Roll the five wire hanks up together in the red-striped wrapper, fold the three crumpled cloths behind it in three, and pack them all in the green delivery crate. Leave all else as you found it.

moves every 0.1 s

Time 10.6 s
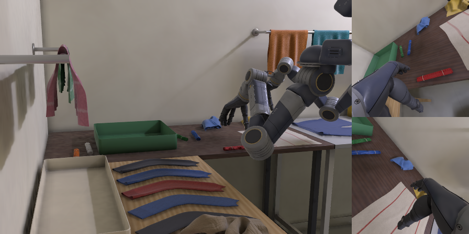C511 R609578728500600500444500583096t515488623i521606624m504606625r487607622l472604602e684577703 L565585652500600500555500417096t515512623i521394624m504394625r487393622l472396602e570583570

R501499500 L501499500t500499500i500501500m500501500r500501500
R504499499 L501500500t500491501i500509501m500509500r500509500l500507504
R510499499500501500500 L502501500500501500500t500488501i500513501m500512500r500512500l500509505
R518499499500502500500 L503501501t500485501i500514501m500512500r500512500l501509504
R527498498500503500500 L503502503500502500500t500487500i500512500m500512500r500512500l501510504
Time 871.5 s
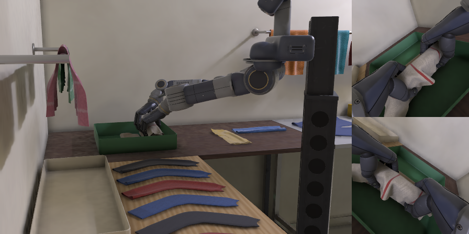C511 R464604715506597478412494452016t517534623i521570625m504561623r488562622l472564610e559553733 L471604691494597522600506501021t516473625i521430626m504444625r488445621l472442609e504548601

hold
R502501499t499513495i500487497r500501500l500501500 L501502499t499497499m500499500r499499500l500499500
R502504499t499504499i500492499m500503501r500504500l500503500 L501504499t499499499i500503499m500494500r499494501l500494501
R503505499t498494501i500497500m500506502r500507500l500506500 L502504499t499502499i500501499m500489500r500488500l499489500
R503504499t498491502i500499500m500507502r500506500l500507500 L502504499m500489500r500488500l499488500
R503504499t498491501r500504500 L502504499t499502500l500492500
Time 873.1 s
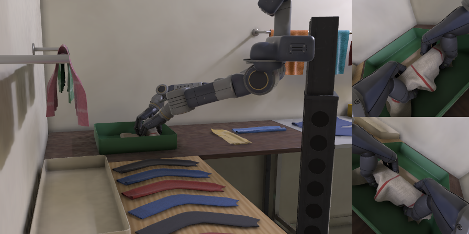C511 R465610715506597478412494452029t515524624i521568625m504569625r487569622l473572610e560556732 L471610691494597522600506501030t515476624i521431625m504431625r487431622l473429609e506552602

Rt500501500i500501500r500498500l500497500 Lt500497500
Rt500505500i500498500m500498500r500494500l500494500
Rt501510498i500496499m500497499
R501499498t501510498i500495499m500497499 Li501503500
R501499497t500506499i500496500r500498500l500498500 L500499498
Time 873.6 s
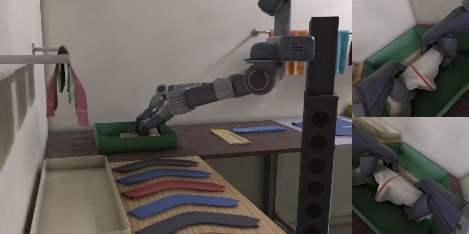C511 R465610715506597478412494452025t515528624i521568625m504566625r488564622l473566610e560556732 L471610691494597522600506501029t515476625i521431625m504431625r487431622l473429609e506552602

Rt500503500i500497500
Rt500501500
Rm500500501r500499500l500498500 Lt500496499
Rt500501500 Li499503499
Rt500501500i500499500m500501501r500501500l500501500 L502499499t500505500i499494500m500492500r500492500l500492500
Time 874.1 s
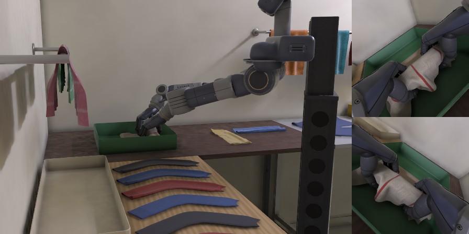C511 R465610715506597478412494452025t515527624i521568626m504566625r488562622l473563610e560556732 L471610691494597522600506501029t515475624i521431626m504431625r487431622l473429609e506552601

R503499499501500499500t500496500i500503500m500505500r500507500l499507500 L503499499500500499500t500507500i499492500m500491500r500491500
R504499500t500492500i500507500m500510500r500513500l500511500 L504500500t500508500i500491500
R505499500t500491500i500508500m500510500r500513500l500512500 L504500500i500496500
R505499500t500493500i500506500l500510500 L504499500501500500500
R504499500500500499500 L504499500
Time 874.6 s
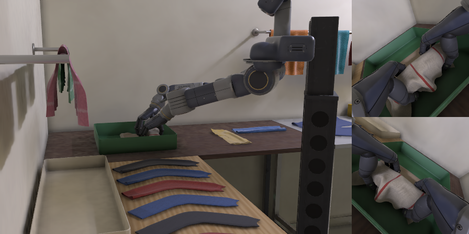C511 R466610715506597478412495452044t515517624i521577626m504577625r487576622l472578610e561556733 L473610691495597522600505501047t515484624i521421626m504422625r487422622l473421609e506552602

R503499499t500499500 L503499499
L502499499500500499500
R501499499 Li501502499e499495502
Rt500501500
hold
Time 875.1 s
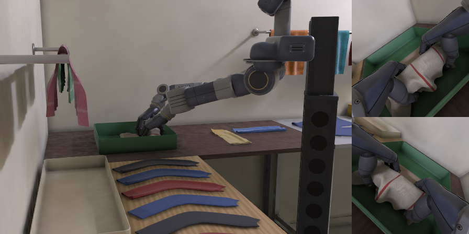C511 R467610715507597478412496452047t515516624i521578626m504577626r487577622l472580610e561556733 L473610691496597522600504501048t515485624i521422625m504422625r487422622l473421609e505551602

Ri501499500 Lt500499500i500502500
Rt500501500 Lr501501500
Ri500499499 Lt500498500
Rt500502500 Li500503500
R502499499t500493500i500508500m500509500r500509500l500508500 L501499499t500508500i500492500m500491500r500491500l500490500
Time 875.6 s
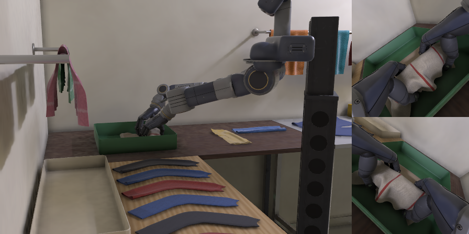C511 R467610715507597478412496452047t515516624i521577625m504577626r487577622l472580610e561556733 L473610691496597522600504501047t515484624i521422625m504422625r488422622l473421609e505551602

R503499499t500490500i500511500l501507500 L503499499t500510500i499491500
R504499500t500490500 L504499499t500510500i499490500l500494499
R505499500t500496500i500502500l500502499 L504500500t500503500
R505499500500500499500t500500499r500501500 L504500500500500499500i500499500l499498499
R504499499t500501500 L504499500t500498500i500502500
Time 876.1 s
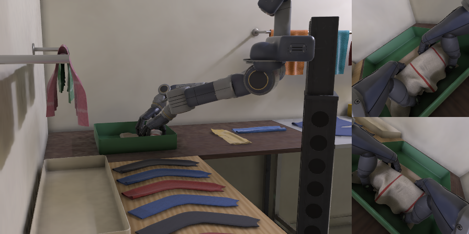C511 R469610716508597478412496452066t515506624i521588625m504586625r487586622l473588609e563556734 L475610692497597522600503501067t515494624i520411625m503414625r488413622l473414610e506551602

R503499499t500501500i500498500 L503499499t500495500m501501500r500505500l499502499
Lt500491500i500505500m501503500
Lt500488500i500506501m500504500l500503499
Lt500492500i500506500r500503500l500502499
Lm500503500r500504500l500504500
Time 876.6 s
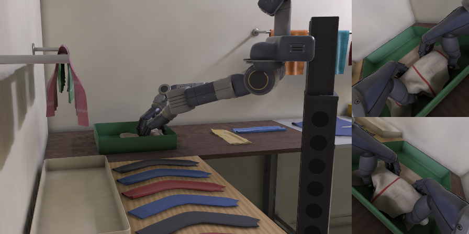C511 R469610716508597478412497452064t515507624i521586625m504586625r487587622l472589609e563556734 L476610692497597522600503501055t515486625i520415626m504417625r488418622l473417609e506551602

Lt500498500m500503500r500504500
Lt500499500r500504500l500503500
Lm500502500l500502500
Ll500502500
Lr500501500
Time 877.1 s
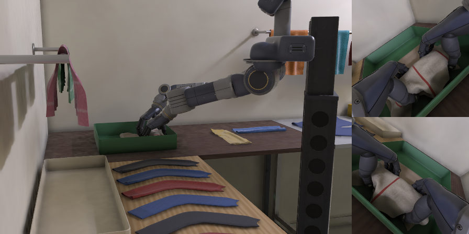C511 R469610716508597478412497452064t515507624i521586625m504586625r487587622l472589609e563556734 L476610692497597522600503501052t515486625i520417625m504420625r488424622l473422609e506551602

R501498499501500499500t500492500i500508500m500508500r500508500l500504499 L501498499501500499500t500501500i501501500m500499500r500499500l499499500
R501498499501500498500t500489500i500510500m500510500r500510500l500506498 L501498499501500498500t500507500i501495500m500493500r499491501l499491500
R500497498501500498500t500492500l500506498 L500498499501500498500t500514500i500489500m500486500r500483500l499483498
R500497498501500498500l500505498 L500498499501500498500t500515500i500488500m500486500r500483500l500484497
R501497499501500497500 L500497499501500498500i500491500r500487499
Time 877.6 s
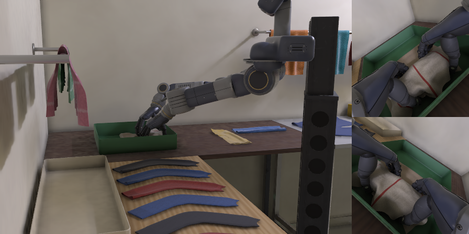C511 R469610716512597480412501452084t515497624i521597625m504596625r487596622l472597606e562555734 L476610692500597524600499502080t515501625i521405625m504406625r488406622l472404607e505551601

R501498499501500497500 L500497499500500497500i500496500m500496500r500495499
R501497499501500498500 L500497498i500499500
R501496499 L501496499501500499500i500501500
R501495499500500499500 L501496499501500499500
R501495499500500499500i500499501 L501495499i500501500
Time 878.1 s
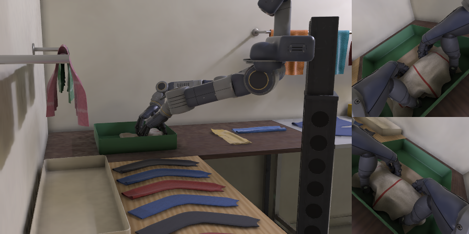C511 R469608716515597480412504452084t515497624i521597625m504596625r487596622l472598606e560553733 L476608692504597525600496502085t515503625i521403625m504404625r488403621l472403606e505551601

R502493499 L501493498500500499500
R502489499 L502489499
R502486499 L502487499
R502485499 L502486499500500501500
R502486499500499501500e500492503 L501486499
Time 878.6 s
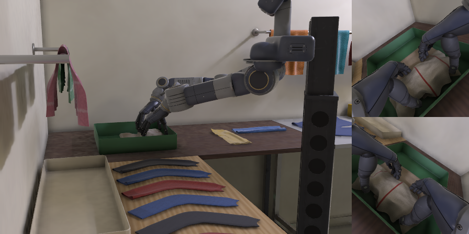C511 R470602716515597480412504452084t515497624i521596626m504596625r487596622l472598606e561551735 L476602692504597524600496502085t515503625i521403625m504404625r488403621l472403606e504549601

R501486499i500500499 L501486499500500501500
R501483499500500501500 L501484499500500502500
R502479499499500502500 L501480499499500502500e498488502
R502477499499500503500i500501500 L501477499499500503500e498486502
R502476499499500503500 L502476499499500503500e499489502
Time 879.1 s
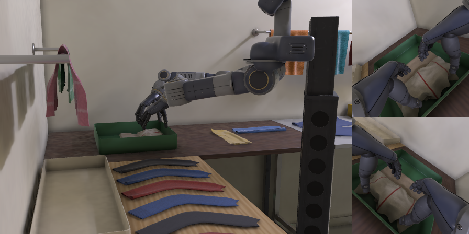C511 R470592716511597479412500452084t515497624i521596625m504596625r487596622l472598606e563547737 L476592692500597523600500502085t515503625i521403625m504404625r488403621l472403606e503544601

R501476499499500503500 L501476499500500503500e499490503
R501477499500500503500 L501477499500500503500e498487501
R501482498500500502500 L501482499e499491502
R501491498 L501491499499500501500
hold
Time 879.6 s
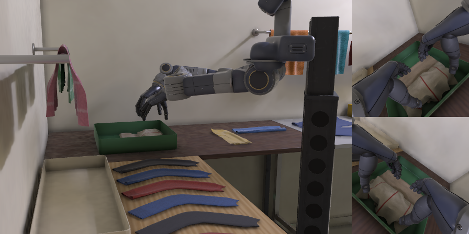C511 R470584716508597479412497452084t515497624i521597625m504596625r487596622l472598606e564543739 L476584692496597522600503502085t515503625i521403625m504404625r488403621l472403606e503539602

hold
R501499499
B499500498
B496499492
B492498482
B488498472
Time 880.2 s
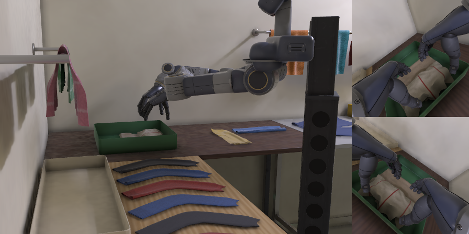C511 R474584719508597479411497454084t515497624i521597625m504596625r487596622l472598606e569543740 L479584695497597522600503499085t515503625i521403625m504404625r488403621l472403606e504539605

B484497462
B480496454
B476496447
B473496440
B471496433
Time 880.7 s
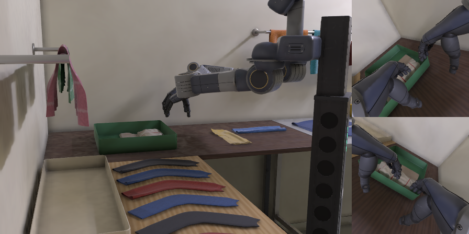C511 R501584738504597478405497468084t515497624i521597625m504596625r487596622l472598606e603543743 L503584713500597522599503483085t515503625i521403625m504404625r488403621l472403606e514539622

B469495428
B467495425
B466495422
B465495420
B465495419
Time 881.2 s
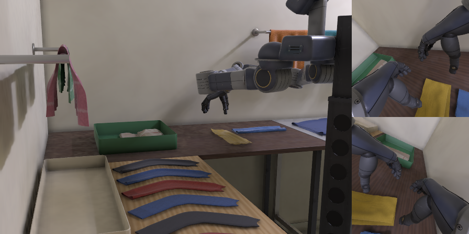C511 R562584760497597477400497499084t515497624i521597625m504596625r487596622l472598606e656543736 L556584736507597521589503454085t515503625i521403625m504404625r488403621l472403606e536539644

B465495420
B466495422
B467495425
B469495429
B471495435
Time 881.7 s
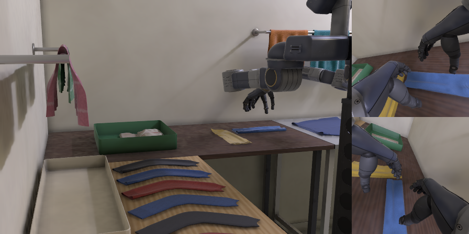C511 R622584763490597479404497528084t515497624i521597625m504596625r487596622l472598606e704543713 L609584742513598518571504430085t515503625i521403625m504404625r488403621l472403606e564539660

L499499499 B474496441
B477496448
B481497456
B485497465
B489498474
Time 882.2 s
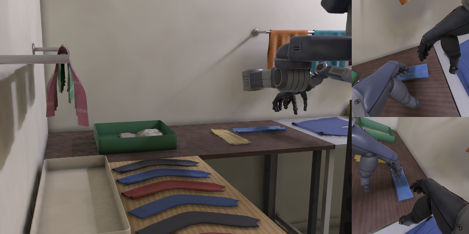C511 R660584756487597481411497546084t515497624i521597625m504596625r487596622l472598606e731543691 L643584737516597515557504418085t515503625i521403625m504404625r488403621l472403606e583539665

B493499483
hold
hold
hold
hold
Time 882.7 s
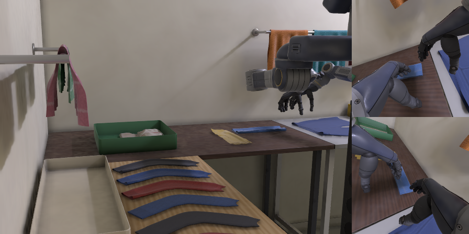C511 R665584755486597482412497548084t515497624i521597625m504596625r487596622l472598606e735543687 L648584736517597515555503416085t515503625i521403625m504404625r488403621l472403606e586539666

hold
R492500499500506501500t500503500i500496500m500497500r500498500l500497501 L487500501501502500500t500498500i500504500m500503500r500504500l500503501
R483503501500511502500t500512500i500488500m500489500r500489500l500490503 L473503506502504499500t500490500i500512500m500511500r500513500l500510503
R479504502500513501500t500512500i500487500m500488500r500489500 L466505508502505499500t500490500i500512500m500512500r500513500
R478504503500514501500t500511500i500488500m500488500r500489500l500490502 L468504507502506499500t500491500i500512500m500512500r500512500l500512501
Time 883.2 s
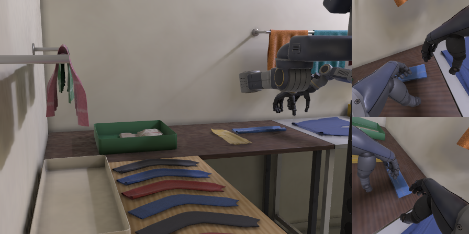C511 R660585755483597483420496559065t515507624i521586625m504586626r487587622l473589609e735545687 L639585738518597516551505414067t515495625i521414625m504413625r488414621l472412609e578541663

R480503503501514502500t500511500i500488500m500488500r500488500l500486501 L469503507501506499500t500491500i500512500m500512500r500512500l500513500e474503489
R481504502501513502500t500510500i500490500m500489500r500488500 L469503507501505499500t500491500i500511500m500511500r500506500l500510500e476501489
R481503502500513502500t500509500i500495500m500494500r500495500l500497500 L469503507502505500500t500491500i500505500m500505500r500505500
R480504502500514502500t500503500i500497500m500497500r500497500l500498500 L469504506502505499500t500496500i500501500r500503500
R480503503501514502500t500503500e493495504 L469504507502505499500t500497499i500504499m500503499
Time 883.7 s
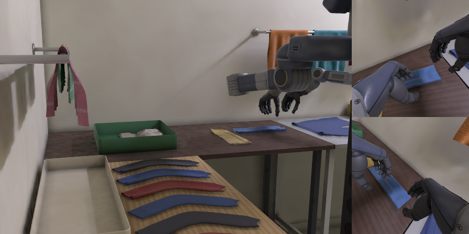C511 R649588758476596489438493578038t515520625i521573625m504573626r487575622l473577610e733545688 L622588743521596516542507409042t515483625i521426625m504426626r488426621l472425609e564543656

R480503502500513502500t500503499i500497499m500498499e491493505 L469504507502505499500t500497500i500501500m500502500
R481503502500513502500t500501500i500499500m500499500e489492506 L469504507502505499500t500495499i500502500
R481505502500513501500i500501500e486495506 L470504507502505499500t500489498i500504499m500502499
R484507502501511501500m500501500e487498505 L476507506501504500500t500498500i500499500m500500499
R488511501501508501500 L482511506501503500500m500499500
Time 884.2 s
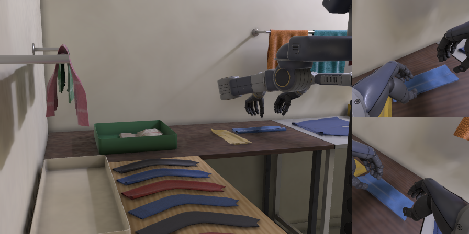C511 R638591760471596496458491590036t515521624i521572625m504572625r487573622l473575610e728541691 L607590747524596517533509406030t515475623i521430624m504429624r488427621l472425609e556546649

R490513501500507501500 L485513506501503500500t500504501i500497501m500499501
R490513501500507501500 L484513506501503500500
R490512502501506500500 L484513506501503500500
R490513501501506500500 L485513505501503500500
R490513501500507501500 L485513505501503500500e500503499
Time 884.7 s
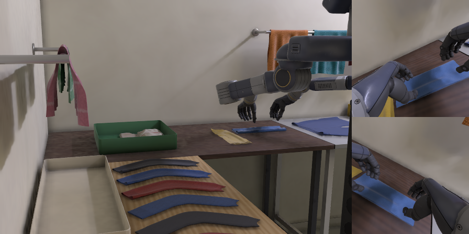C511 R633598761470595500469490595037t515521624i521573625m504573625r487573622l473575610e722544692 L598598751525595517528510404036t515478624i521427625m504428625r488427621l472425609e555550647

R490512501500506501500 L486512505500502499500
R494507500501503500500 L491507503500501500500
hold
hold
hold
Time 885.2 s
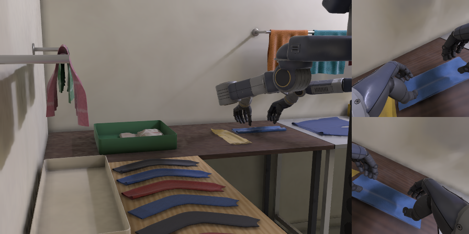C511 R630601762469595502474489596037t515521624i521573625m504573625r487573622l473575610e718546692 L594601753525595517525511404036t515478624i521427625m504428625r488427621l472425609e554551647

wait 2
R501499499 L501499499
R502499499
hold
L501499499
R500500499
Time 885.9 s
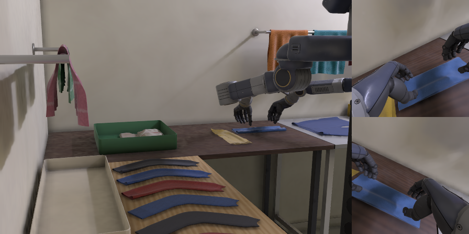C511 R630601762469595502474489596037t515521624i521573625m504573625r487573622l473575610e719546692 L594601753525595517525511404036t515478624i521427625m504428625r488427621l472425609e555551647

hold
R500502499t500502500r500496500l500497500 L500502499t500497500i500501500m500501500r500503500l500503500
R499506500t501508499i500497500m500498500 L500507500t500492498i500504499m500502499
R499510500t500502500i500500501m501500500 L499510500t500497500i500502500m500501500
R499511500t500507499i500496500m500498500 L499511500t500493499i500504500m500502500
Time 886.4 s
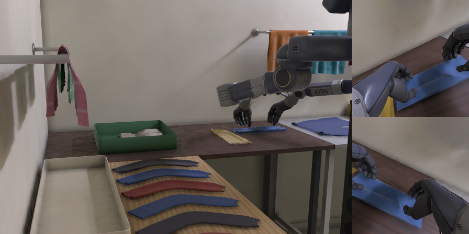C511 R630605762469595502474490596031t515525624i521572626m504572625r487570622l473572610e718547692 L594605753525595517526511404029t515473624i521430625m504429625r488430621l473428609e555552647

R499510500t500499500i500498500m500498500 L499511500t500500501i501500500m500500501
R499510500t500504499i500496499e494503500 L500511500t500503501i500501500m500501500
R499509500t500497500i500499500e495501500 L500509500i500499500m500501500
R500507500i500501500 L500507499t500503500
R501506499t500497501i500501500 L500506498
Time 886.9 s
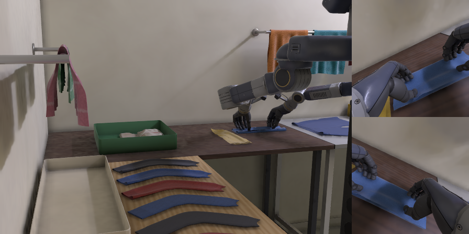C511 R629610763469595502474490596029t515525624i521569625m504570625r487569622l473572610e716549692 L594610753525595517526511404029t515475624i521431625m504431625r488430621l473428609e557555647

R500505498 L501505499
R500504498 L501504499
hold
Rr500501500
Rt500498500 Lt499503501
hold
Rr500501500
R501501498t499497500 L501503497
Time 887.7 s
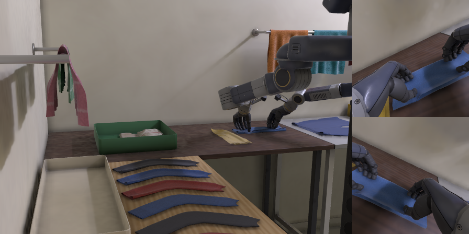C511 R629611763469595502474489596029t515526624i521569625m504570625r488569622l473572610e716550691 L594611753525595517526511404029t515474624i521430625m504431625r488430621l473428609e557555647

R503501496 L502503495t500504500
R504501494 L504503494
R504501493t499497501 L505502493t499506501
R505501492 L505502491
R506501488t500501500i500499500r500495500l500494500 L506502488
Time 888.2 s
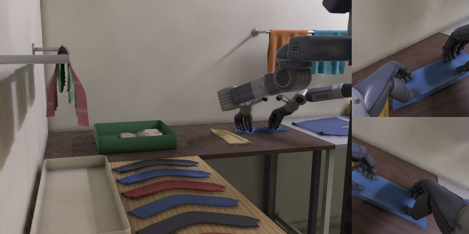C511 R631611760469595502474489596029t515525624i521569625m504570625r488570622l473572610e719550691 L595611751525595518526511404029t515475624i521430625m504431625r488430621l473428609e556556645

R507501486t500506499i500497500m500498500r500494500 L506502486t499505501e494501494
R507501485t500508498i500496499 L506502485t499506501
R506501486t500505499m500498500r500496500l500498500 L506502485
R506501485t500501500i500499500l500498500e508500498 L506502485
R507501485t500492501i500504501m500502500r500506500l500506500 L506502485
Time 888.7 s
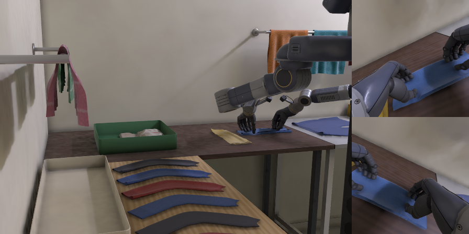C511 R634611753469595503474489596019t515532623i521565624m504567625r488565622l473566610e725551689 L599611744525595517526511404030t515475624i521430625m504431625r488430621l473428609e553557642

R507501485r500507500 L506502485
R506501485t500494501r500507500 L506502485
R506501486 L506502485500500500500t498506500
R505500489 L505502488
R503500494r499500500
